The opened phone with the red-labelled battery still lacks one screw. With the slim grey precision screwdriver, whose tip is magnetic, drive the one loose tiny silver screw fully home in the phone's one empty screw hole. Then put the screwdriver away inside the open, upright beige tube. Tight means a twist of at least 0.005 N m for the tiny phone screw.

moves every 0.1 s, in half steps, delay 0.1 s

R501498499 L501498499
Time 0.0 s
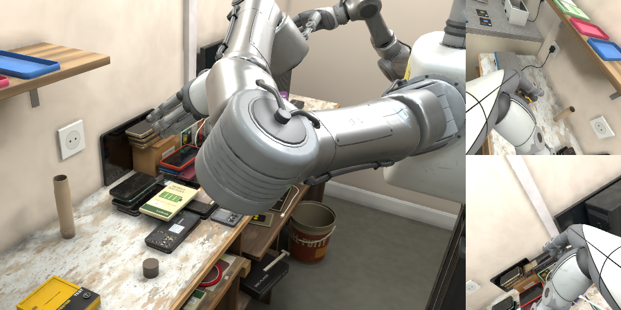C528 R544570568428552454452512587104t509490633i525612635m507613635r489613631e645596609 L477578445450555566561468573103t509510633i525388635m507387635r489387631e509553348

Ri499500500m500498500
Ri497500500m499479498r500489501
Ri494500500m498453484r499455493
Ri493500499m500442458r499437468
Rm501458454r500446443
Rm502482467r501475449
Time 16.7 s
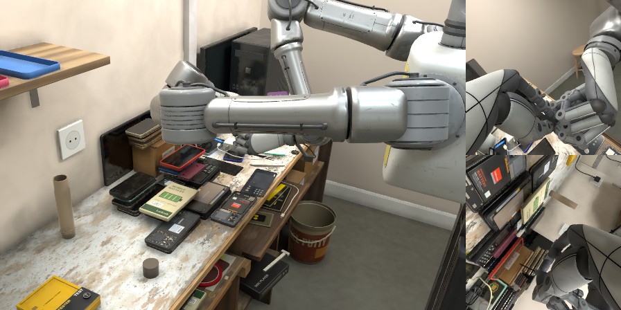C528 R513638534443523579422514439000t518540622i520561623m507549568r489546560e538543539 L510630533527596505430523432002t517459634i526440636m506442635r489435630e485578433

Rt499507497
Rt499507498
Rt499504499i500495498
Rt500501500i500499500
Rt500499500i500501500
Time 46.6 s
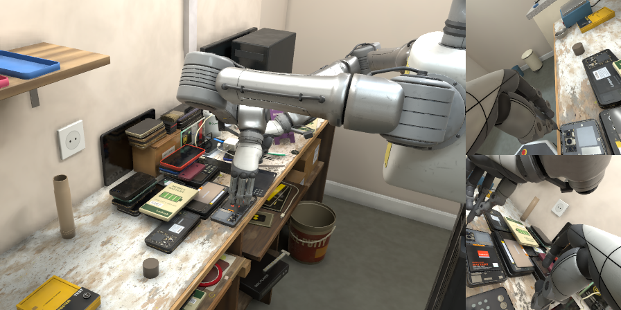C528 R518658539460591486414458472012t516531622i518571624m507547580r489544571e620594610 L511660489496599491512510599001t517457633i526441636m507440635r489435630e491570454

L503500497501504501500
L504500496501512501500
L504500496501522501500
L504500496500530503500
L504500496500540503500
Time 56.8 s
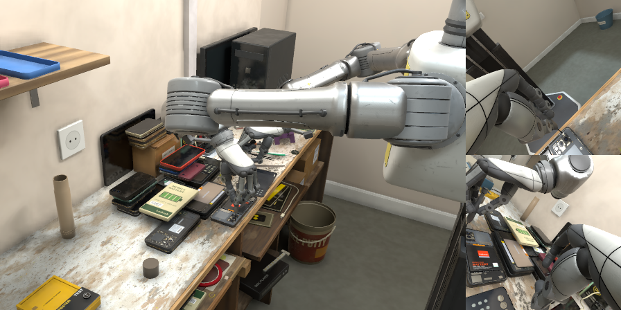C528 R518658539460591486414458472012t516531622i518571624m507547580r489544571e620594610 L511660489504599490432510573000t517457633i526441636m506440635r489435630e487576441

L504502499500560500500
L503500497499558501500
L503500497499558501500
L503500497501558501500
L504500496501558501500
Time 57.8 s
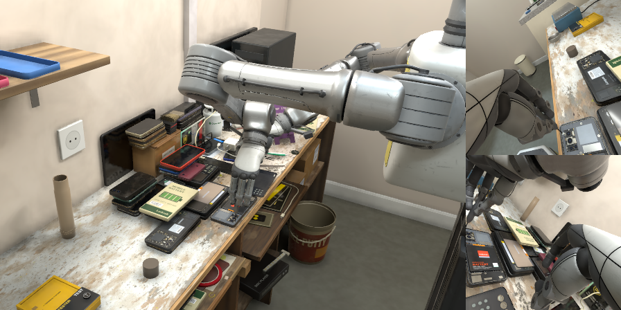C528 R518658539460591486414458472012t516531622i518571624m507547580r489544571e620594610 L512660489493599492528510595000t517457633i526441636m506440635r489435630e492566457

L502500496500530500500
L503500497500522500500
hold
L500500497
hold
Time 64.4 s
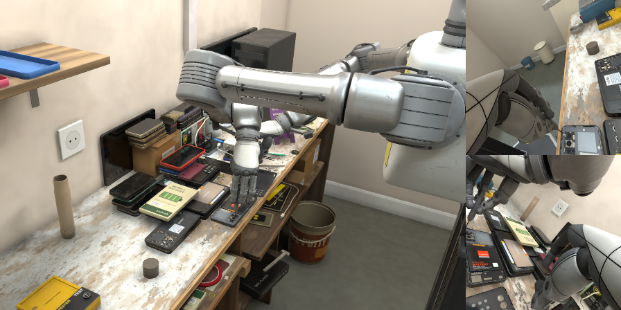C528 R518658539460591486414458472012t516531622i518571624m507547580r489544571e620594610 L511658489497599489479510597001t517457633i526441636m506440635r489435630e489572450

L497500497500408500500
L497500494500408500500
L497500494501420499500
L497500494501432499500e487512441
L499500496501450499500
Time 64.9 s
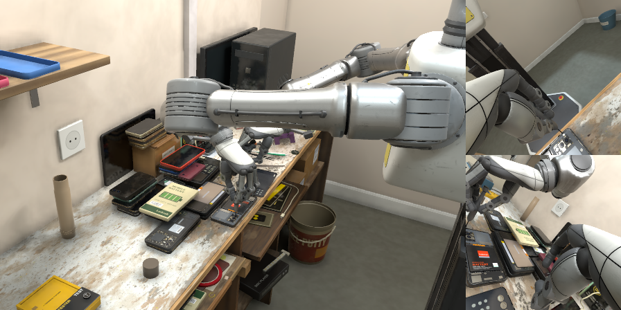C528 R518658539460591486414458471012t516531622i518571624m507547580r489544571e620594610 L510658489506599490417511554001t517457633i526441636m506440635r489435630e485578434

L500500497501464501500
L501500499501482501500
hold
L500498497501500499500
hold
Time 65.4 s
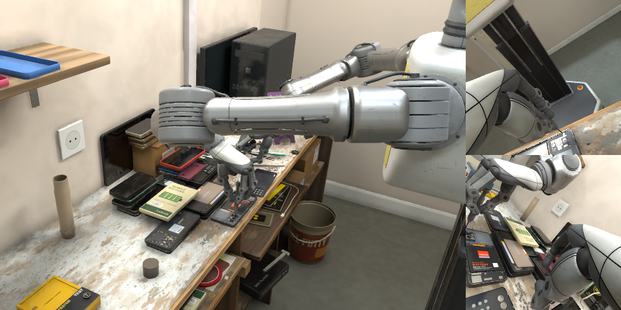C528 R518658539460591486414458471012t516531622i518571624m507547580r489544571e620594610 L510659489508599492407510535001t517457633i526441636m506440635r489435630e484578429

hold
L503502497
L503506497
L501506499
L501504499
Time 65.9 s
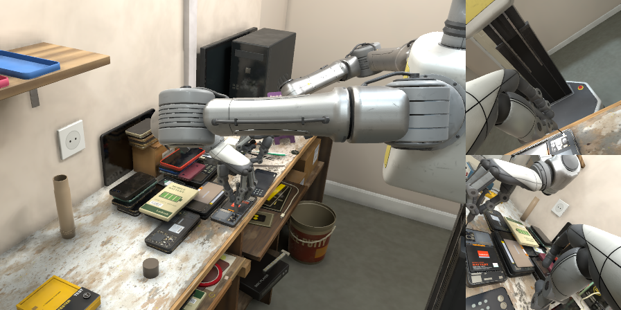C528 R518658539460591486414458471012t516531622i518571624m507547580r489544571e620594610 L510660489508599492407511535000t517457633i526441636m506440635r489435630e484579429

L501502499500508500500
L503502497500516500500
L501502499500526500500
L504500499500536500500
L504500499499546501500
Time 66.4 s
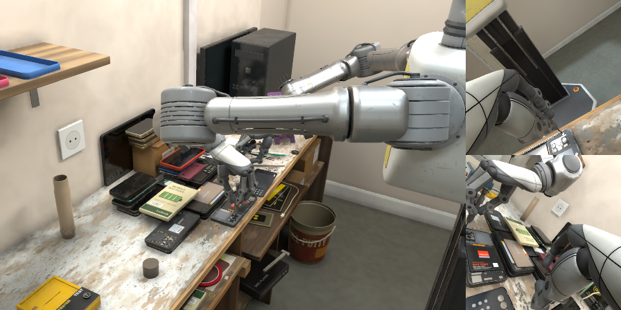C528 R518658539460591486414458472012t516531622i518571624m507547580r489544571e620594610 L510660489508599491413511547000t517457633i526441636m506440635r489435630e485578434

L504502499500554503500
L503502500501558501500
L504500499500560500500
L504500499500560500500
L503500497500560500500
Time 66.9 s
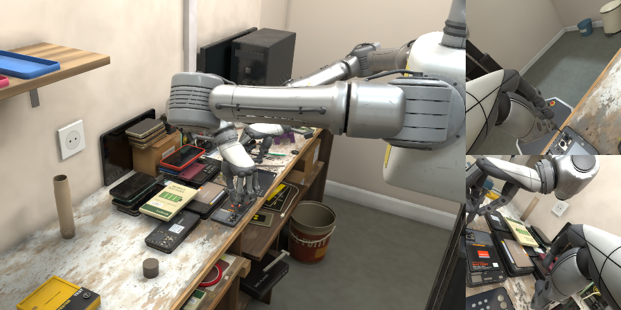C528 R518658539460591486414458472012t516531622i518571624m507547580r489544571e620594610 L511660489502599489445510583000t517457633i526441636m506440635r489435630e488575446

L504502496499558501500
L504500496499558501500
L504500496500560500500
L503500497500560500500r500493501
L503500497500558500500
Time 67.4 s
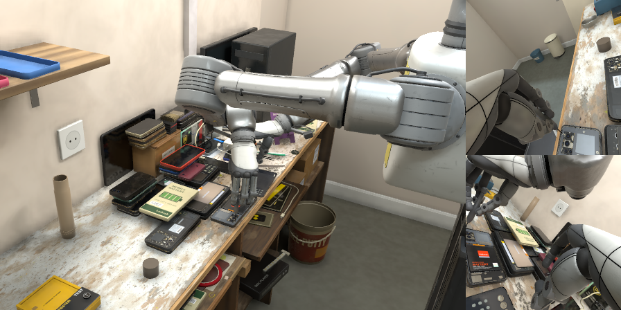C528 R518658539460591486414458472012t516531622i518571624m507547580r489544571e620594610 L511660489496599490494510599000t517457633i526441636m506440635r489435630e491569454

L503500497501556501500r500494501
L504500496501550501500
L503500494500542500500
L502500496500532500500
L500500497500522500500
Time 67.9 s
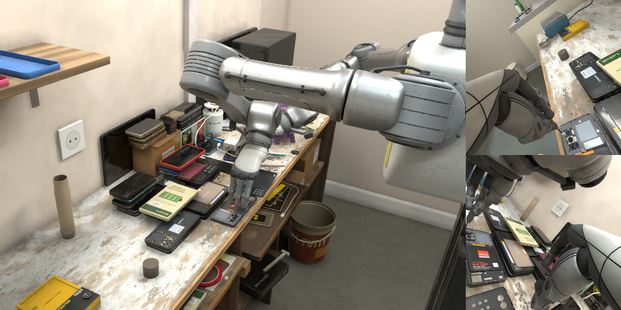C528 R519658539460591486414458472012t516531622i518571624m507547580r489544571e620594610 L512660489492599493537510592000t517457633i526441636m506440635r489428632e493564458

L501500499500512500500
hold
hold
hold
L502498496
L502494496500498500500
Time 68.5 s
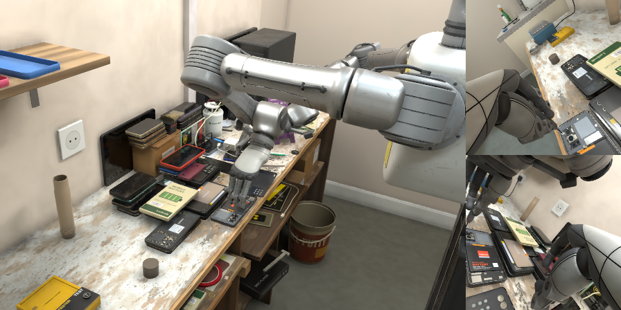C528 R518658539460591486414458472012t516531622i518571624m507547580r489544571e620594610 L512660489492599493545510589000t517457633i526441636m506440635r489428632e493563459

L500492497500488500500
L499492499500474500500
L499496499500456500500
L500498500500442500500
L497498500500426500500
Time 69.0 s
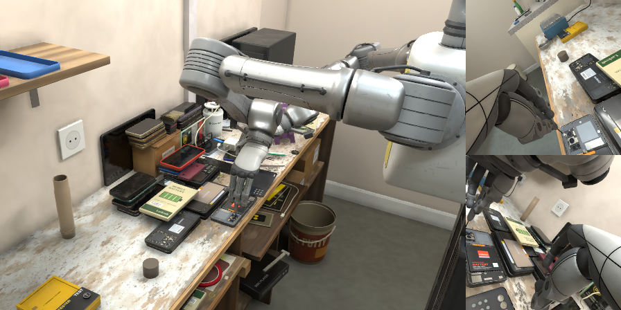C528 R518658539460591486414458472012t516531622i518571624m507547580r489544571e620594610 L512658489493599491523510597000t517457633i526441636m506440635r489428632e492566456

L497498500500414500500
L496498498500410500500
L496500498500408500500
L497500497501408501500e482528443
L496500496501410501500
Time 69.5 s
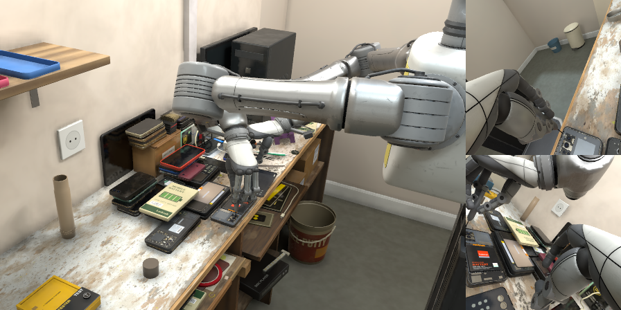C528 R518658539460591486414458472012t516531622i518571624m507547580r489544571e620594610 L511658489501599488448511585000t517457633i526441636m506440635r489428632e488575444

L497498494501420499500
L497500494501434499500
L499500496501450499500
L500502497501464499500
L500500497503480500500
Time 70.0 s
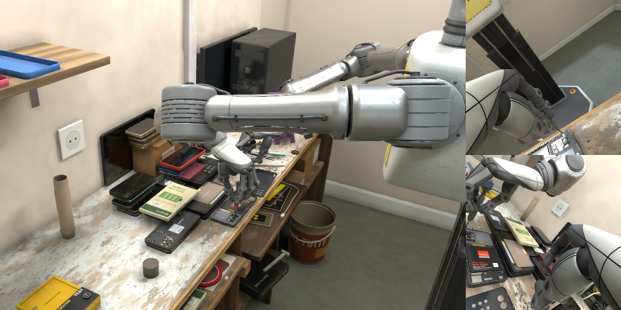C528 R518658539460591486414458472012t516531622i518571624m507547580r489544571e620594610 L510659489508599491409511540000t517457633i526441636m506440635r489428632e485579430

hold
hold
hold
L501502499
L503504497
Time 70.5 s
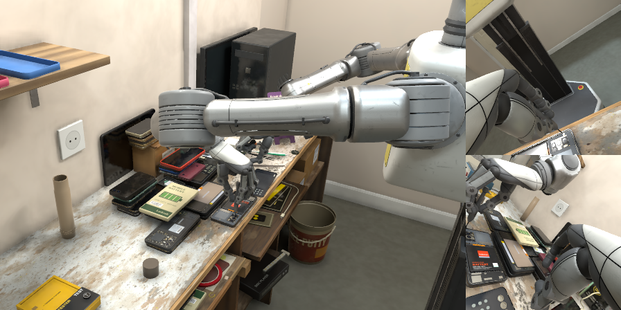C528 R518658539460591486414458471012t516531622i518571624m507547580r489544571e620594610 L510659489508599492407510535000t517457633i526441636m506440635r489428632e484579428

L503504497
hold
L501502499
L501502499500502500500
L501502499500508500500
L501502499500516500500
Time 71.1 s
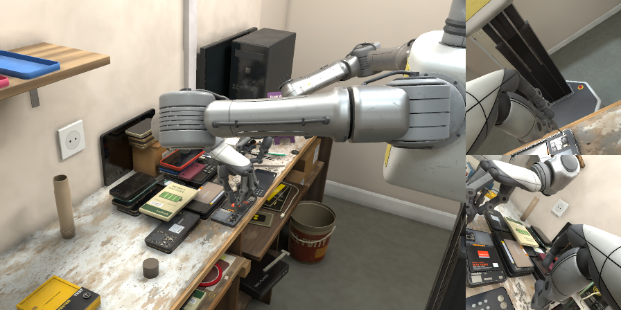C528 R518658539460591486414458472012t516531622i518571624m507547580r489544571e620594610 L510660489508599492407511536000t517457633i526441636m506440635r489428632e485580429

L501502499500526500500
L503502500500536500500
L504500499499546501500
L504500499499554501500
L503502497500558500500
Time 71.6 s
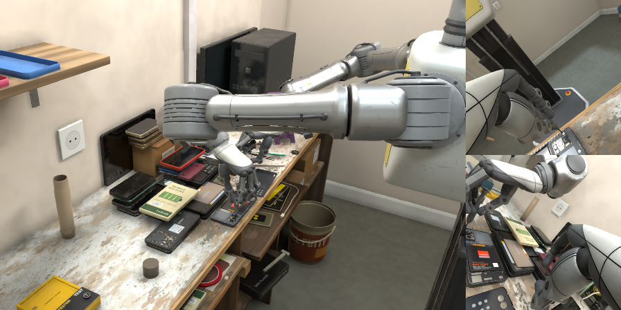C528 R518658539460591486414458472012t516531622i518571624m507547580r489544571e620594610 L511660489505599490422511562000t517457633i526441636m506440635r489428632e486578439

L503502497500560500500
L503500497501560501500
L503502497500558503500
L506500497499558501500
L506500497500558500500
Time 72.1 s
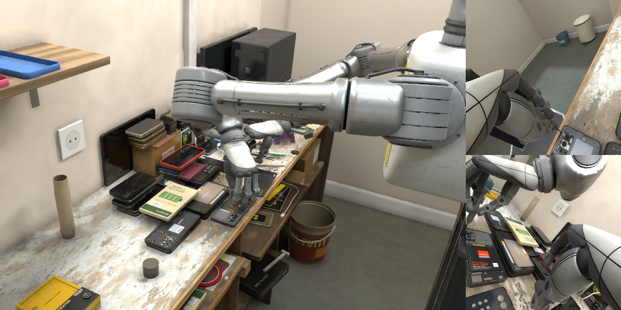C528 R518658539460591486414458472012t516531622i518571624m507547580r489544571e620594610 L511660489499599489463510592000t517457633i526441636m506440635r489428632e489573449

L504500496500560500500
L503500494500558500500e513474534
L502500496500558500500
L502500496501556501500
L504500496501550501500
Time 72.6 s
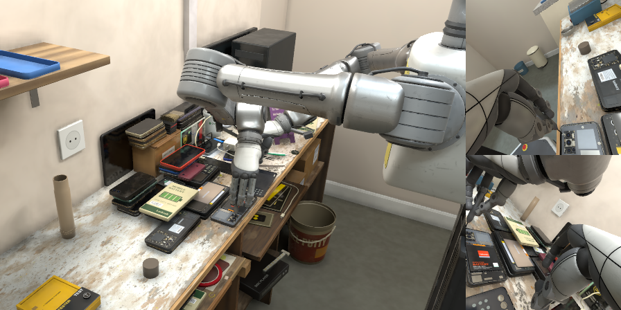C528 R519658539460591486414458471012t516531622i518571624m507547580r489544571e620594610 L511660489494599491515510598000t517457633i526441636m506440635r489428632e492566456

L504500496500542500500
L503500497499532501500
L500502497499522501500
L500500497500512500500
hold
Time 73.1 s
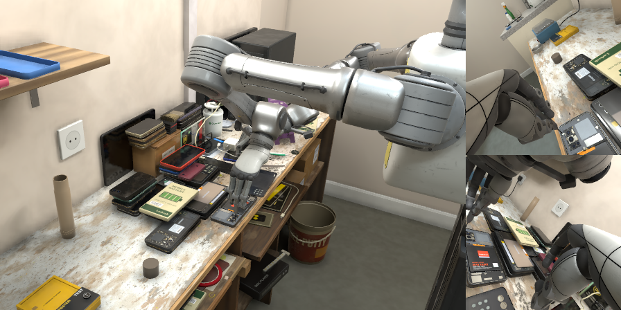C528 R518658539460591486414458472012t516531622i518571624m507547580r489544571e620594610 L512660489491599493544510589000t517457633i526441636m506440635r489428632e493563459

hold
L500498497
L501494499500498500500
L501492499500486500500
L501492499500474500500
